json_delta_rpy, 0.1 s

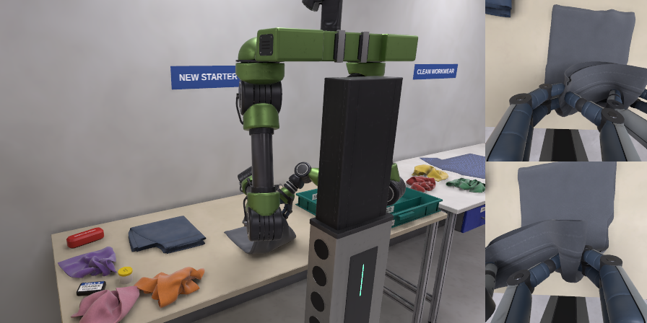R 331 -59 142, 25 9 -96, 3 -100 -8, 1, tips 0 -8 141, 12 9 144, -12 10 144. L 329 43 167, 25 -7 -96, -1 -100 6, 0, tips 0 6 140, 12 -10 144, -12 -10 144. Base. Camera -805 817 815, 82 -50 -28, -52 -86 0

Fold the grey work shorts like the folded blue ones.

{"right": {"position": {"x": -0.2, "y": 0.4, "z": 0.0}, "grip": 0.00}}
